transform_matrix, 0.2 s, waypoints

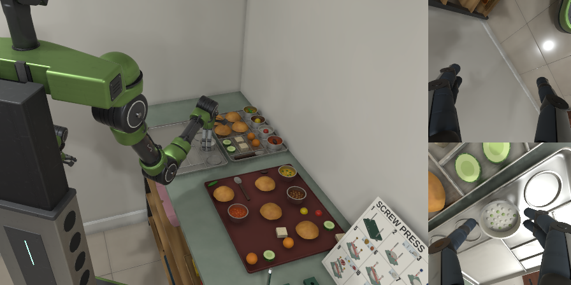R 635 -331 897, 1 0 -100, -99 -17 -1, 83, tips 0 -50 146, 12 49 147, -12 50 147. L 414 294 734, 37 7 -93, -93 11 -36, 126, tips 0 75 145, 12 -74 147, -12 -74 147. Base. Camera -820 -727 2002, 78 20 -59, 26 -96 3
right matrix: 0.169 -0.986 0.005 0.635 -0.986 -0.169 0.000 -0.331 0.001 -0.005 -1.000 0.897; gripper: 0.083; thumb: 0.000 -0.050 0.146; index: 0.012 0.049 0.147; middle: -0.012 0.050 0.147
left matrix: -0.072 -0.927 0.368 0.414 -0.992 0.106 0.072 0.294 -0.106 -0.360 -0.927 0.734; gripper: 0.126; thumb: 0.000 0.075 0.145; index: 0.012 -0.074 0.147; middle: -0.012 -0.074 0.147
base: 0.000 0.000 0.000

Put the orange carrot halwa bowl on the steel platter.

right matrix: 0.169 -0.986 0.005 0.628 -0.986 -0.169 0.000 -0.336 0.001 -0.005 -1.000 0.918; gripper: 0.084; thumb: 0.000 -0.051 0.146; index: 0.012 0.050 0.147
left matrix: -0.072 -0.927 0.368 0.414 -0.992 0.106 0.072 0.293 -0.105 -0.360 -0.927 0.735
